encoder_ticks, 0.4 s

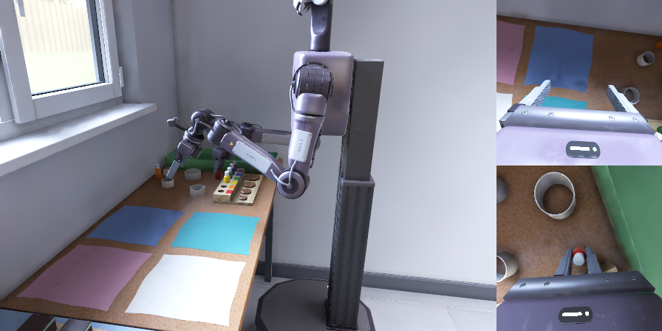R joints -6 10 -10 109 5 -86 27, 474 -222 45, 29 -10 -95, -33 -95 0, 25. L joints 5 5 -12 118 3 -93 9, 528 171 185, 50 -1 -87, 0 -100 1, 110. Torso joints 770. Base. Camera 109 1301 606, 14 -94 -33, -99 -15 1
1985,2164,1929,3284,2101,1074,2357,25,2104,2107,1915,3395,2086,993,2155,110,770,0,0,2048

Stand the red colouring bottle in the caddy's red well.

2010,2176,1901,3337,2109,999,2376,22,2104,2107,1916,3395,2086,993,2154,110,770,0,0,2048
